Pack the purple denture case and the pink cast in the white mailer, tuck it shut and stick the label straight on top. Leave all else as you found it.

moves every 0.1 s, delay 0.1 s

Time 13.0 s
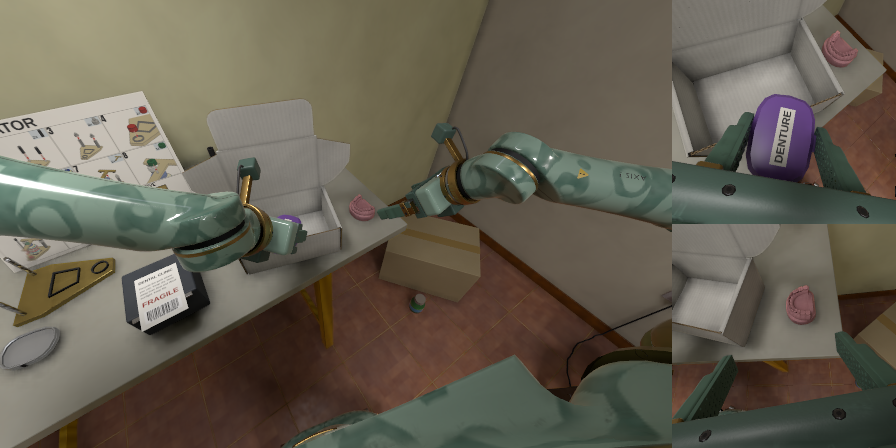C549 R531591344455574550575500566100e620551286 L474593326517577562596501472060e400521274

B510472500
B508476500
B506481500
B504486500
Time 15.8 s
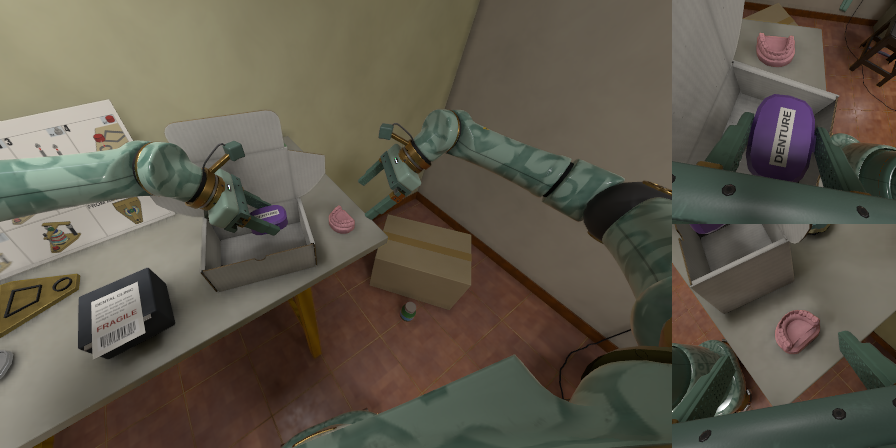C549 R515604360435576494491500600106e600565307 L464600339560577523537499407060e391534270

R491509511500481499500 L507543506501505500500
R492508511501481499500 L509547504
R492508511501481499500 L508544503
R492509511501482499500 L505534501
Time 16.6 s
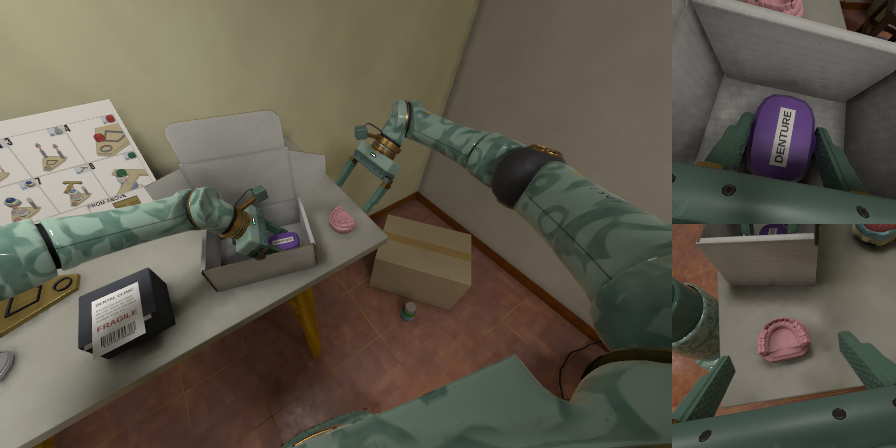C549 R508611368446576464445500583106e569560322 L468626342562576519529500404060e400556275

hold
hold
hold
hold
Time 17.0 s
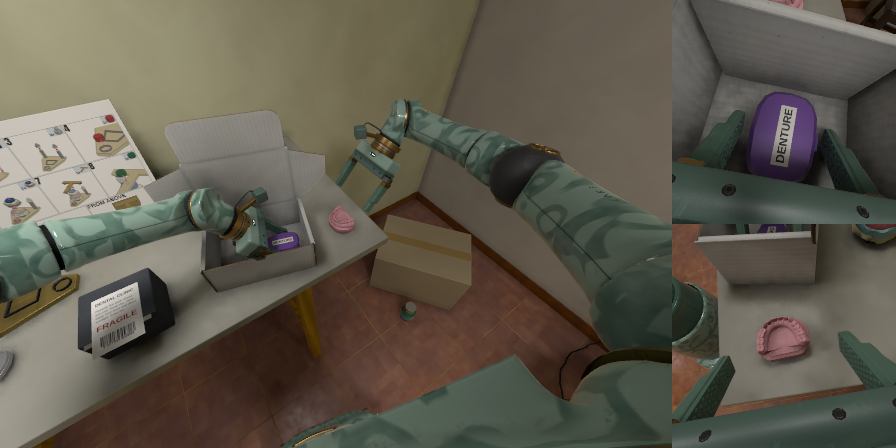C549 R508611368447577464445500583106e568560322 L468627342562576518529500404077e400556275

R501500499
hold
hold
hold
hold
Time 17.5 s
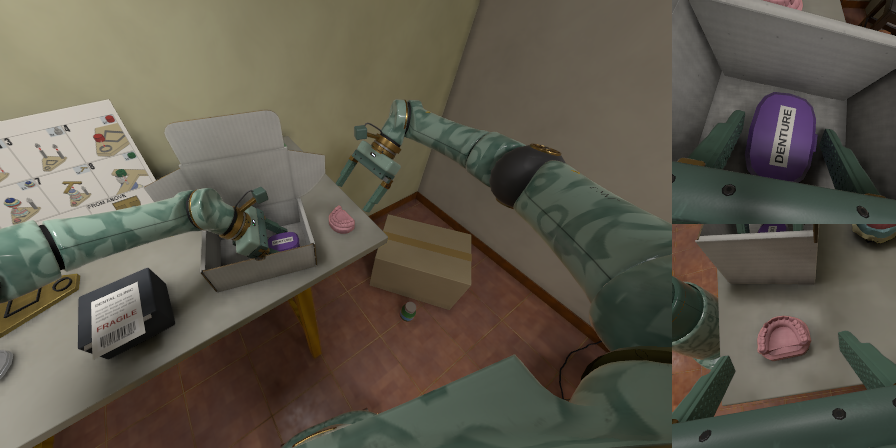C549 R508611368447577464445500583106e569560322 L468627342562577518529500404077e400556275

L500499499
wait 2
R495513494 L497477497
R489526489500499500497 L492456495
R488528488 L487449492499499499500
R489525490501500500495 L483452490498499498495
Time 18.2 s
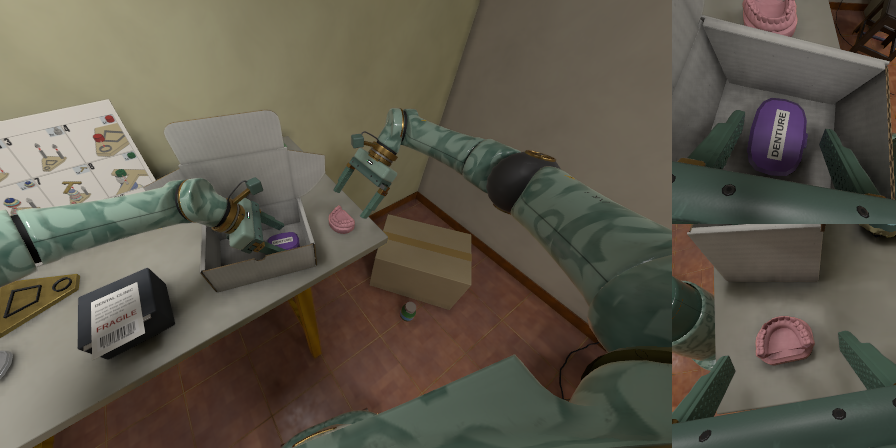C549 R506617365447577464444501583105e568563321 L466618341562577518529500404077e396550273

R490523491 L475460485496500495500e475479481
R491518493 L467469480493500492495
R494510496 L461475478491499490500
R498503498500500500460 L458477477491498488496
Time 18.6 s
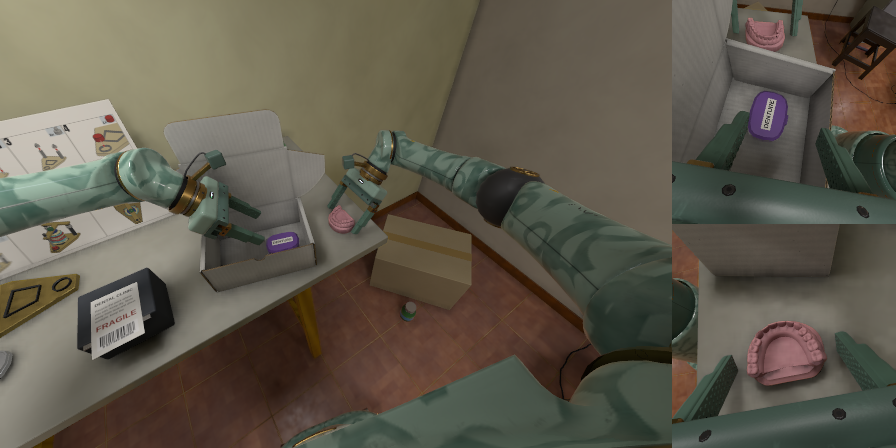C549 R501627362447577464444500583100e565569320 L455600335566573515530492405069e385541265

R500500499500500500460 L458479476490498488500
R500499500500500500460 L459480478489498489500
R500499500500500500490 L466482484488496489500
R500496500500500500490 L474484490486495490497
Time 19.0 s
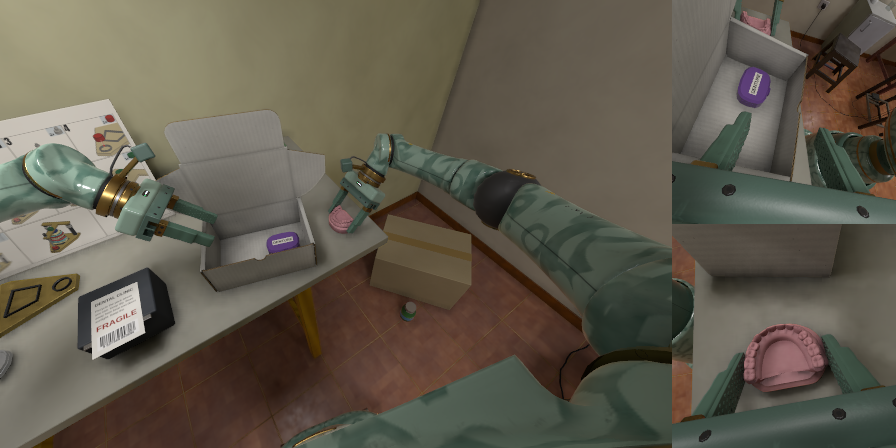C549 R501628361447577464444500583075e565569320 L437591325578563508530474408065e375541253

R501482499500500500490 L481486496485494491500
R500466498 L486487500485493492500
R498458494500502500500 L490489501485492493500
R496457489500505501500 L492490502484492494500
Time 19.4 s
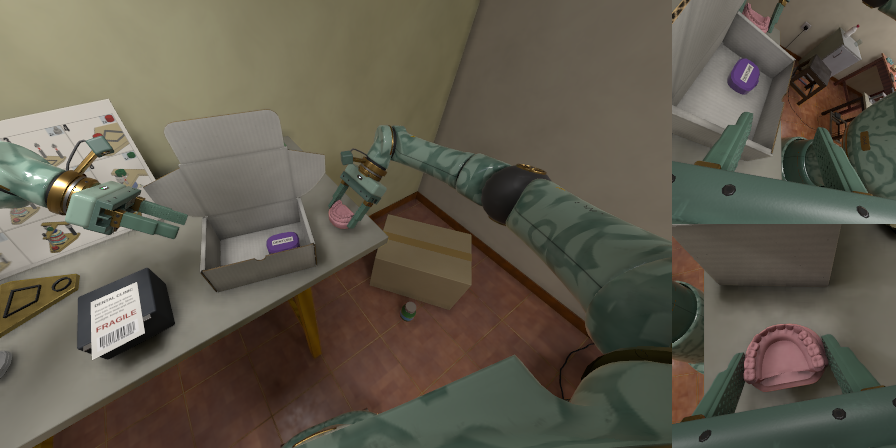C549 R501621361447577464444500583075e569566320 L428585323585552503533450420062e374541251

R492461481500509501500 L493490504484492494500
R489464473499512500500 L494490505485492494500e504495508
R487466468499514500500 L494491505485492495500e504495508
R487469468499514501500 L495491506486493495500e504500506
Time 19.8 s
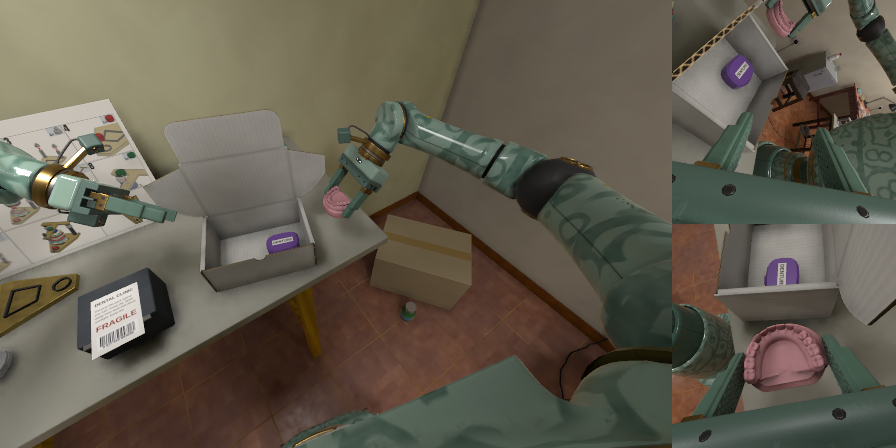C549 R497603353443577472456500590075e581563318 L425581324590544502536430438062e375541253

R492481480499509501500 L498495503491495497500
R497494493 L500498501
R500499499 L500499500500500500500
R500500500500500500500
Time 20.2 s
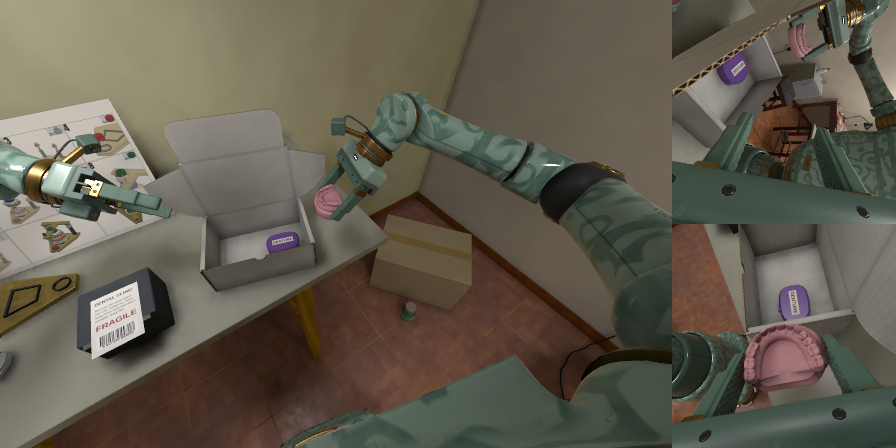C549 R494595345439577480468500595075e587563316 L424578326591540502536420452062e376540254

hold
R497499498 L500499500499499500500
R480500495 L499497504493497498500
R461501491500501500500 L498494507487494496497
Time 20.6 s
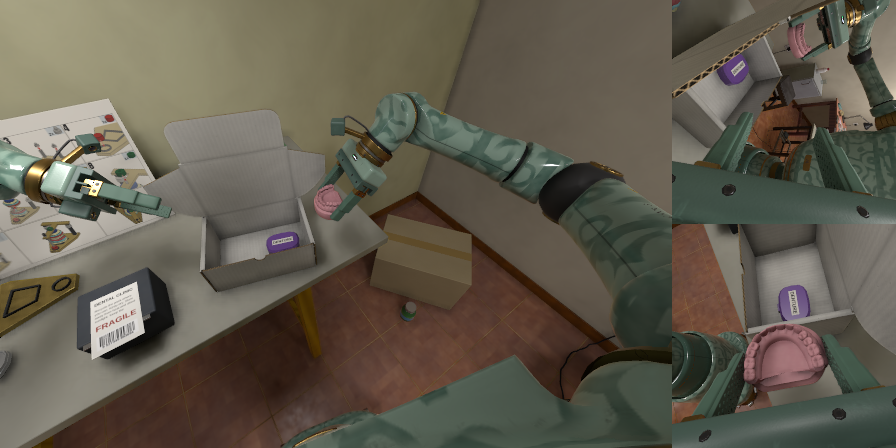C549 R493595345439577480468500595075e586563316 L423578326592540502536420452062e376540254

R452502490 L498493509485492495500
R452502489501502500500 L498492509485491495500
R453501489e462508505 L499491508484492495500
R453501489 L499491508484492495500
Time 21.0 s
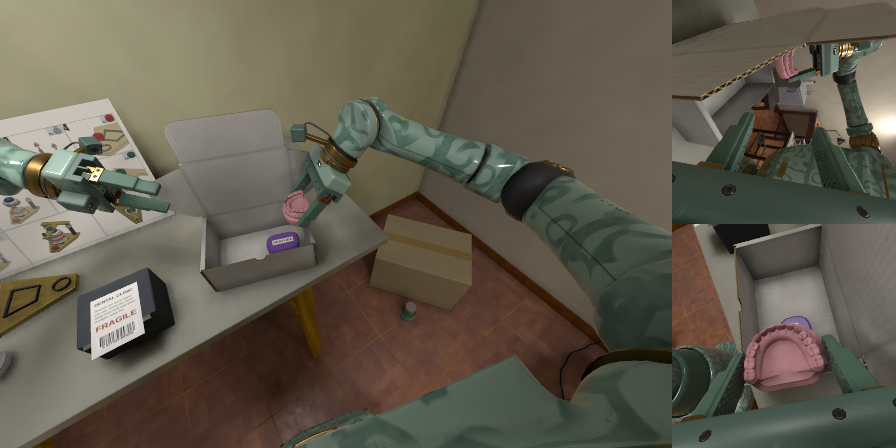C549 R475596341439577480470500595075e573565320 L423575330594534504534410474059e378541257

R452502489500501501500 L497492509484492495500
R452503489500502501500 L497492509484492495500
R457512491 L498492509485492495500
R464523492501501500500 L498492509485492495500
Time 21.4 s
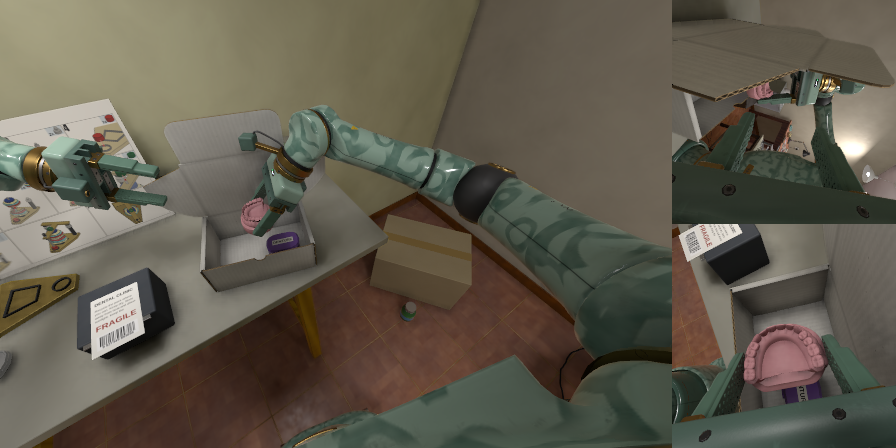C549 R454598336438577481471501596075e554567321 L422572334595529508529404502059e380541260

R475536495 L498492509484492496500
R485543497 L499492509484491496500
R491544498 L499492509485491495500
R494541499 L498493509485492495500
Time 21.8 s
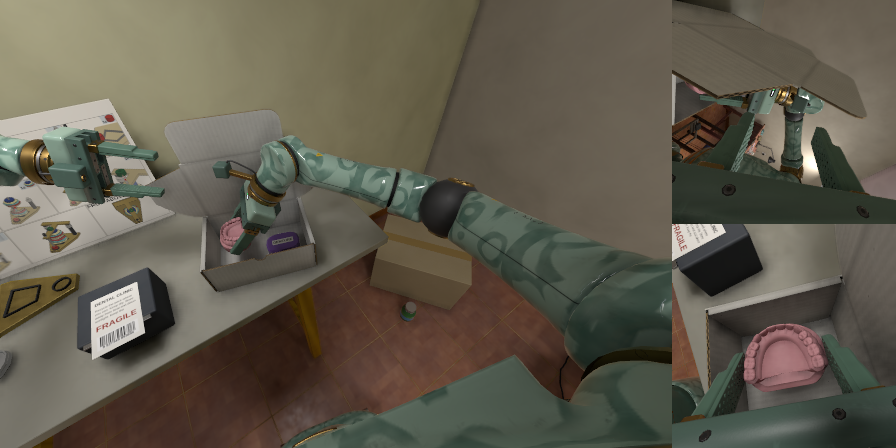C549 R441612334439577482472500596075e543573317 L421568338596524513520406528059e382540261

R497533500 L497493509484492495500
R499523500 L497492510484492495500
R500512499 L498492509485492495500
R501503499500501500518 L498492509485492495500
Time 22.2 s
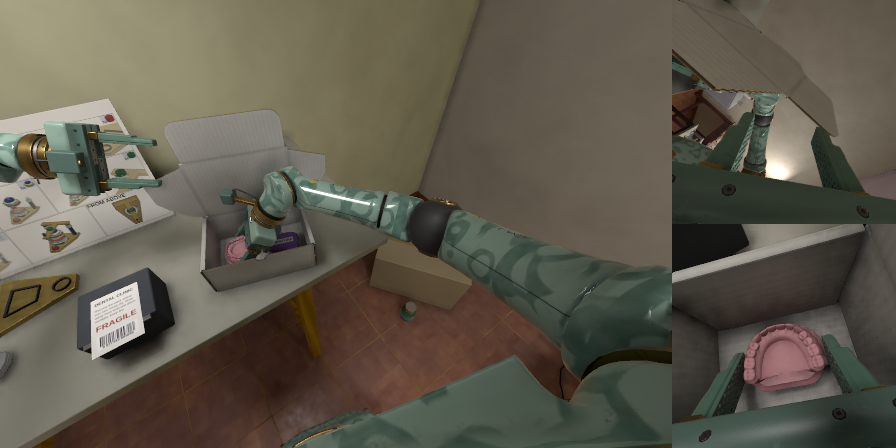C549 R439627334438577482472500596075e539579313 L419565342596521520508415552059e383540262

L497493509484492495500e502494501
R501497500 L498493509485492496500e501492501
R504480500 L499495506491495498500
R508461500
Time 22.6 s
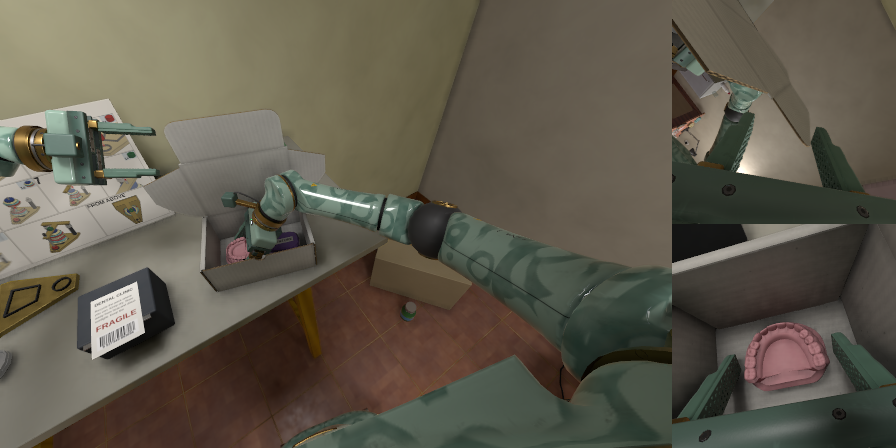C549 R440627334438577483473500596093e539579313 L418562347595519526495429570059e383538263

R513453500e517484512
R516453502500499500494
R523458505
R531463507499500501494
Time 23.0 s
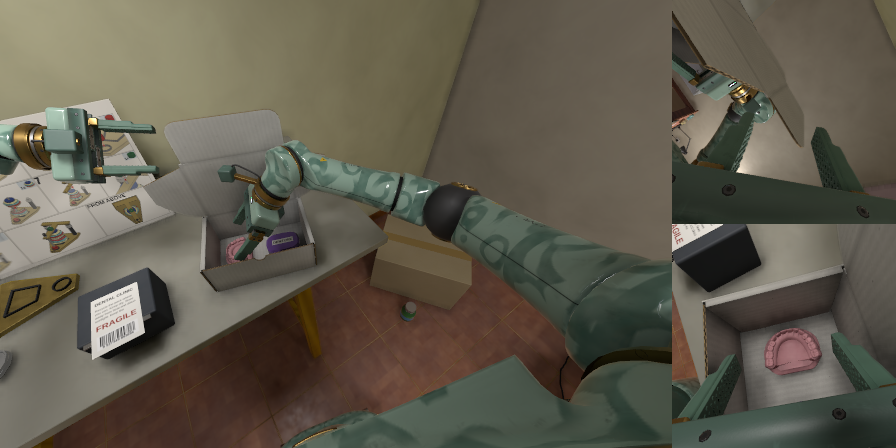C549 R444609335438577483473500596087e546572318 L418562347594519527493431572059e383538263

R537468510
R540472511499499501494
R541474512
R541475512499500501493
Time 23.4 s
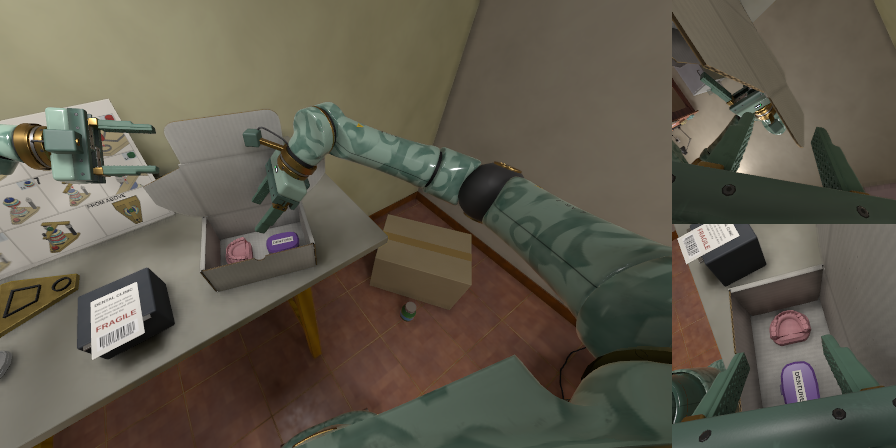C549 R460594339437576483473500596075e560566321 L418562347594519527494431572059e383538263

R541473512
R541474512500500500493
R540475516500499500500
R537478521499499501492
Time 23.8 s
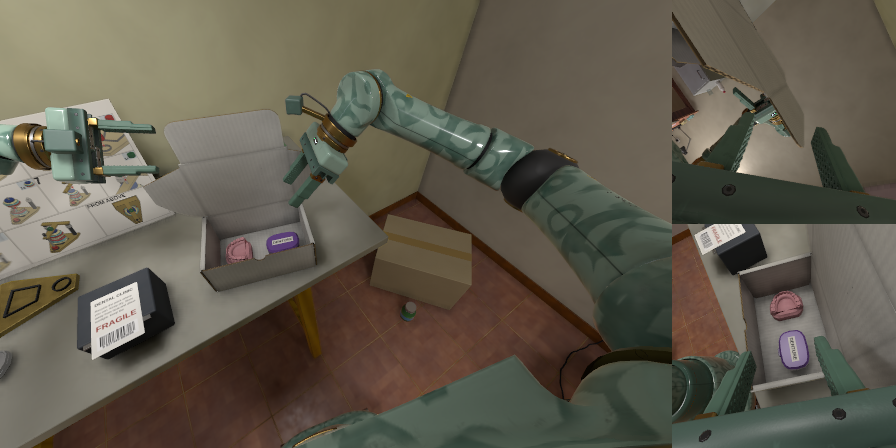C549 R477583344436575483473499596061e575560321 L418562347594519527494431572059e383538263

R530483531
R523489540500500500493
R515494545
R509497544
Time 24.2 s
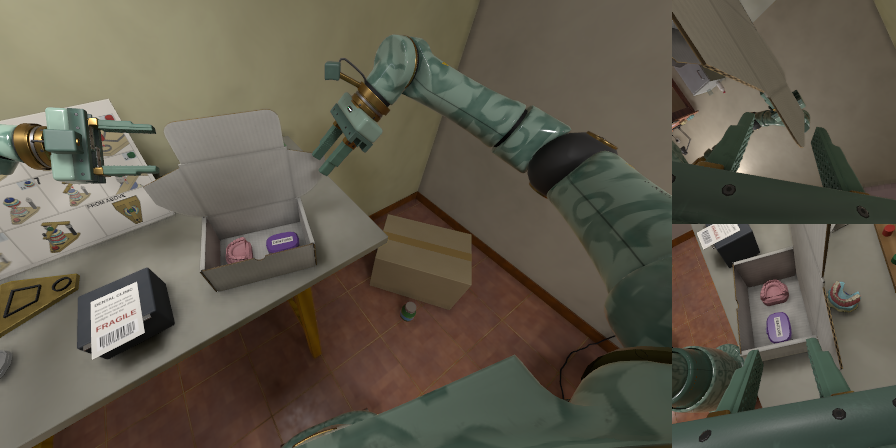C549 R491576357436574482472500596046e579553321 L418562347594519527494431572059e383538263

R504499528
hold
R501500500
hold
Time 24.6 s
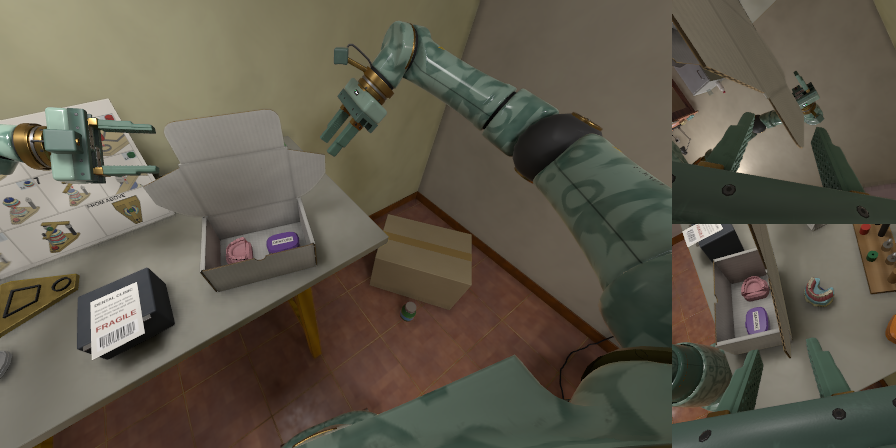C549 R493575369436574481472500596046e573549323 L418562347594519527494431572059e383538263

R498502499500500500494
R491513497
R483525494500500500494 L502500500501500500500
R479530492 L515499503507501502500
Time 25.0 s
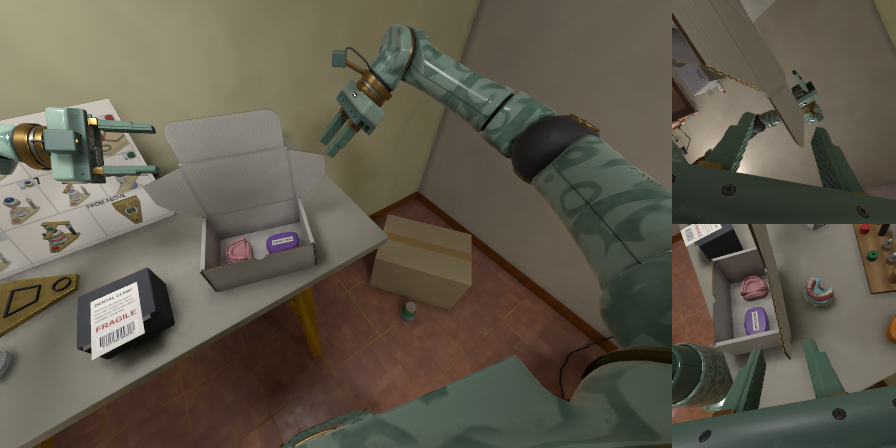C549 R492578369436574481472500596040e572551324 L418562347594519527494431572059e383538263

R481528492 L528499506513502504500
R489516495 L528499507516503505500
R497505498500500500466 L523499505517503505500
L518500504518503505500
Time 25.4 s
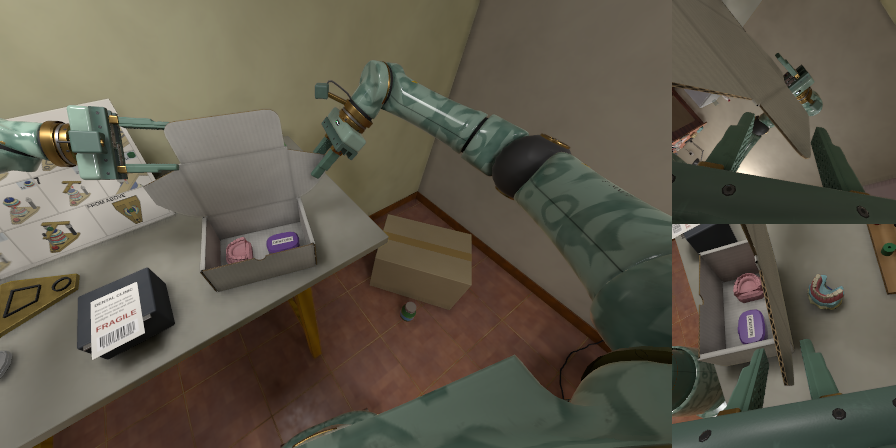C549 R484589366436574481472500596034e568557323 L427562350594520528499420560059e384538264

L514500503517503505493
L510499499517502505500
L507497495518501505493
L505496492518500505500
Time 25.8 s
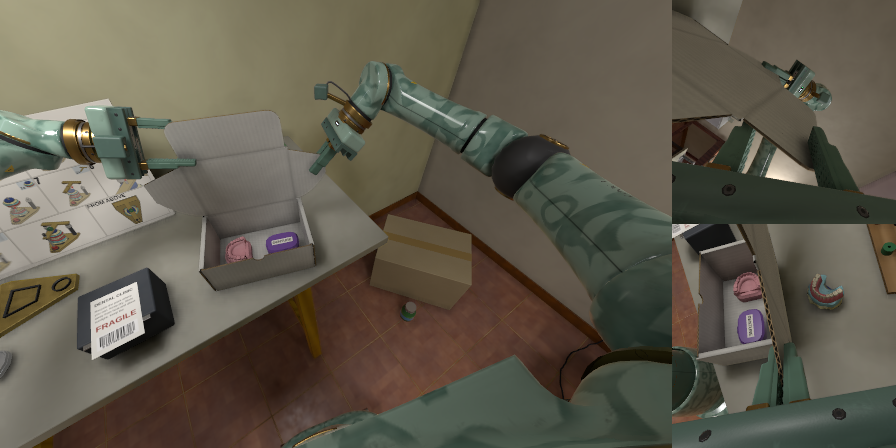C549 R484589366436574481472500596002e568557323 L433562351594519529508407537052e384539263

L504496490518499505493e486499483
L504498490518499504500e488500485
L503500490518500504493e490505486
L503501490518500505500
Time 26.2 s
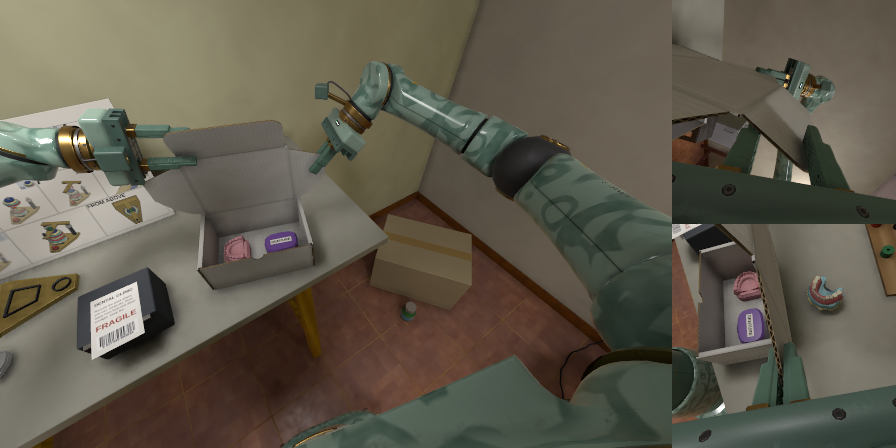C549 R484589366435574482472499596003e569557323 L435561347592518536515402511041e378539257

L503503490518499505492
L503504490518500504500
L503505490518500504494
L503506491519500505500
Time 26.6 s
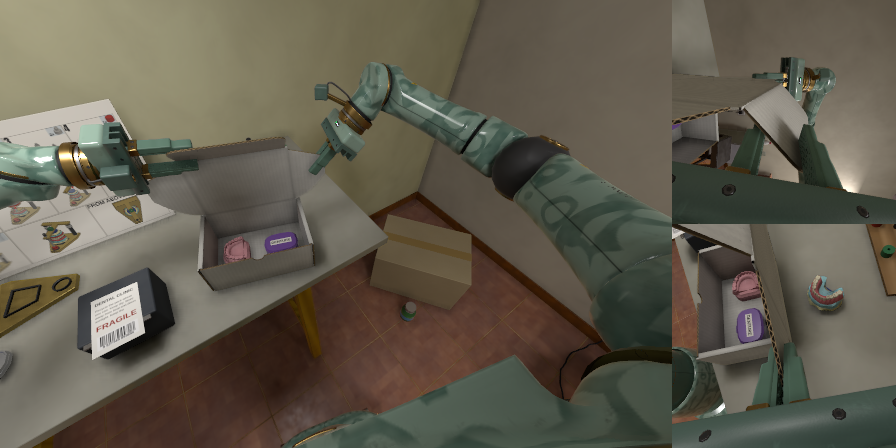C549 R484589366435574481472499596003e569557323 L436563344590514541521403485032e374544251

L502507491519500505492
L502508492518500504500
L501509494518500504500
L501510495519500505500
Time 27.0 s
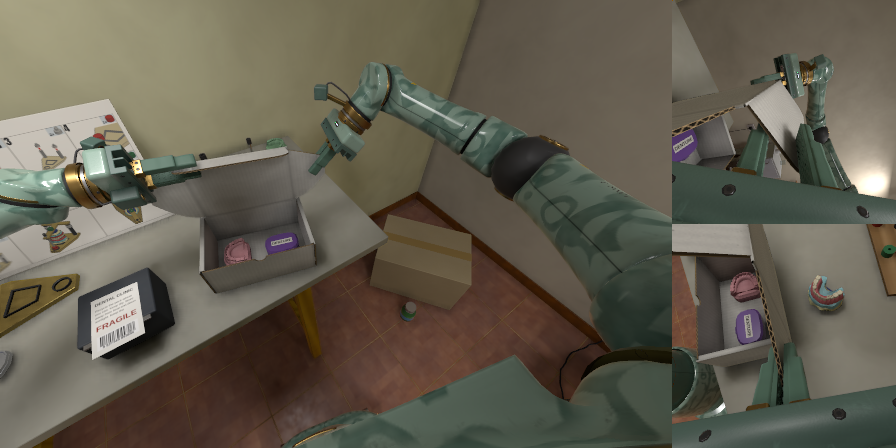C549 R484589366436574481472499596003e568557323 L437566340589507545527412460026e372551246

L501510496519500505492
L501511496518500504500
L500511498518500504500
L500512499518501504500
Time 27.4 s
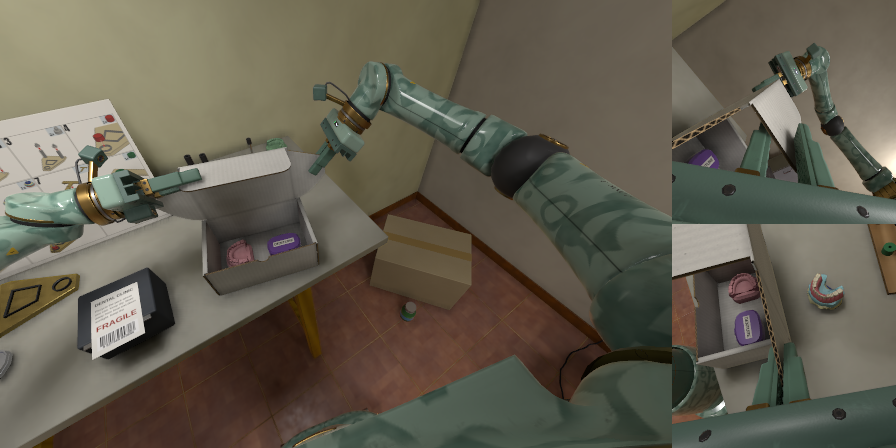C549 R484589366437575482472499596003e568557323 L438571339588500547533428438023e373559244

L500511499518501505538e505512502
L498502493516500509500
L495492487513501512500
L489490487509504515500
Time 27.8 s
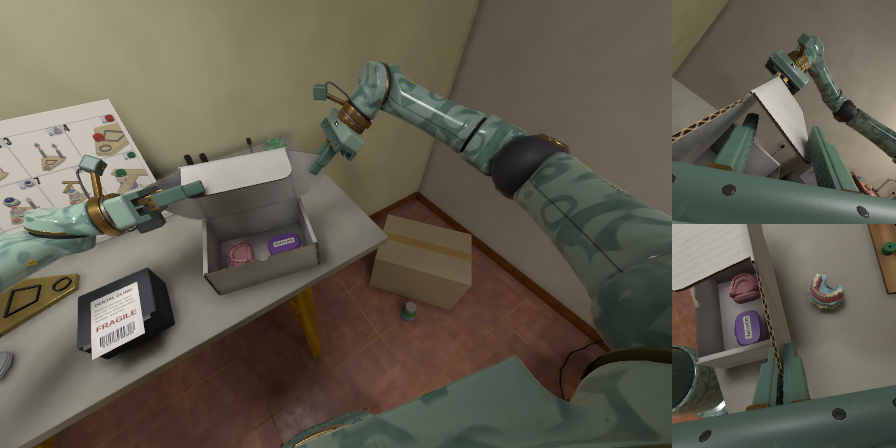C549 R484589366436575481472500596003e568557323 L437574338589496546538450422060e374563243

L485495491505508516500
L482498494502510516500
L480500495501510516500
L480500495501510516500
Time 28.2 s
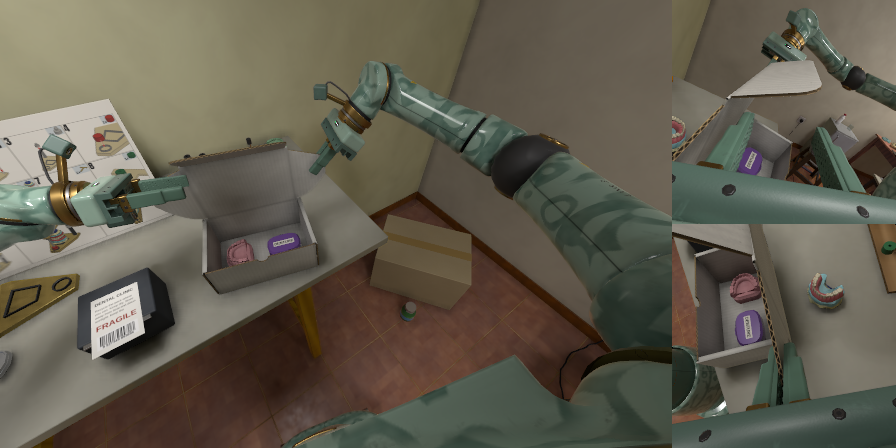C549 R484589366436575481472500596002e568557323 L431572334592513537540467414060e371555242

L480500495501510517500
L479500498501509517500
L478500500501509517496
L478501503502508518500
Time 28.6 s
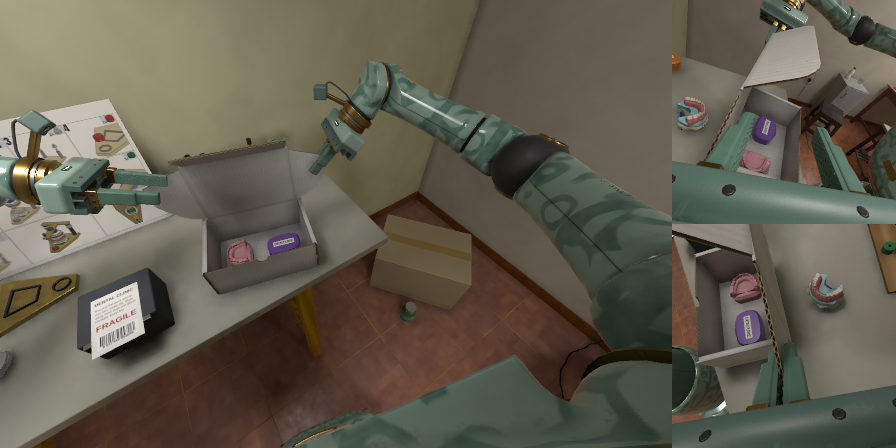C549 R484589366436575481472500596002e568557323 L422572332590535525534478409060e372547246

L478502507502506518496
R500499499500500501500 L478503512502504519500
L478504516503503519495
L478505519503503519500
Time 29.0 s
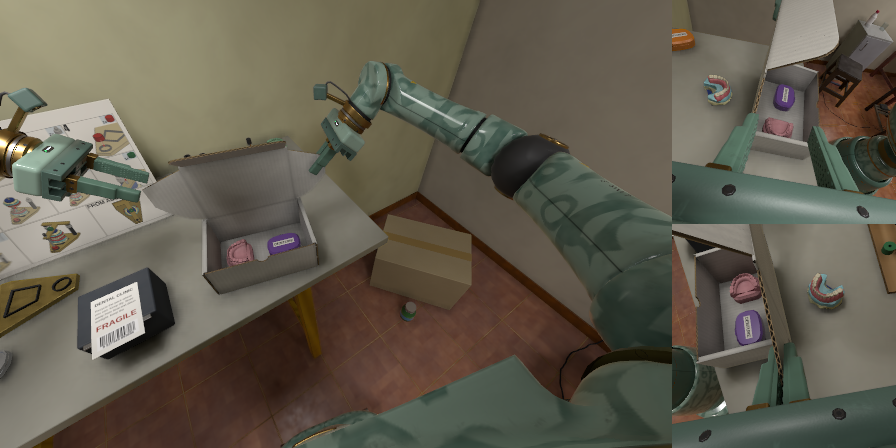C549 R484589366436575481472500596002e568557323 L412573335579558518530489405051e375539253

L479504519503502518500
L487502512502501511500
L496501503501500504500
hold
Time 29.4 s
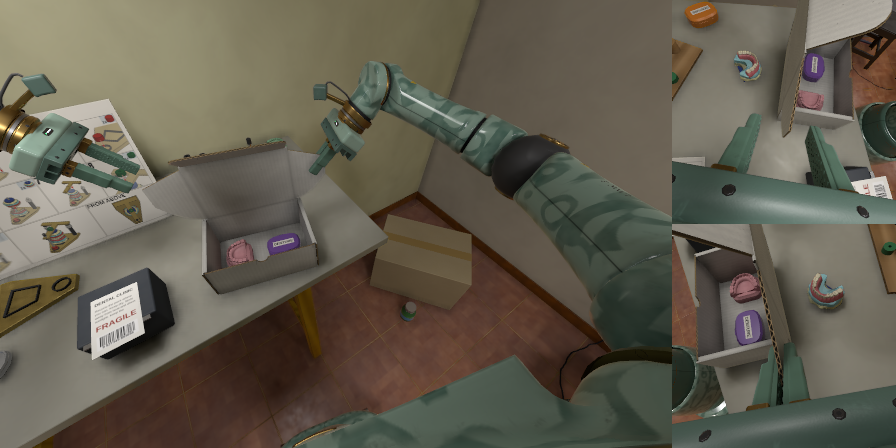C549 R484589366436575481472500596002e568557323 L404575342565574518528499404046e382534261

hold
hold
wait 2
L501500500
hold
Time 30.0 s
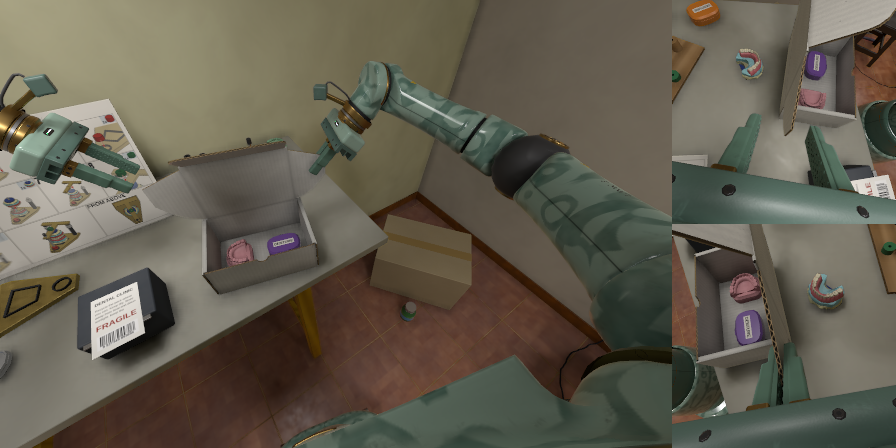C549 R484589366436575482472500596002e568557323 L404575342564574519528500404046e381534261

hold
hold
L510512499500499500494
L520525499500498500488
L523529499500497500500
